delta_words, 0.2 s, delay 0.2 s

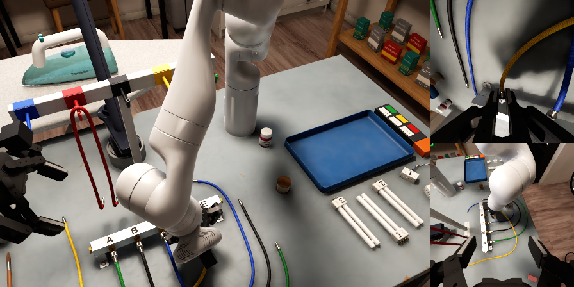R -226 436 302, 65 75 15, 22 1 -98, 85. L -37 718 420, 17 92 36, -86 32 -39, 12. Camera 779, 0 73 68, 100 1 0

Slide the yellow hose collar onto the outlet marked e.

R right 0 open 1 L right 21 down 4 away 16 tipaway 1 tipright 2 close 5
